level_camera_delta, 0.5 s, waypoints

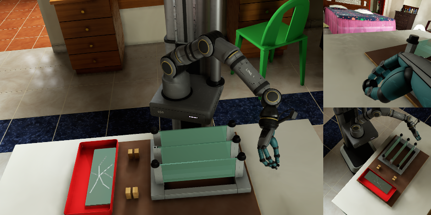R 295 877 786, 32 79 -52, -80 -8 -60, 13, tips 12 24 104, 20 49 105, 5 52 105. Base. Camera 937, -6 61 79, 100 9 0

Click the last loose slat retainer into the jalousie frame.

R459390517514486518487t501511497i499496499m500494497 B500500500
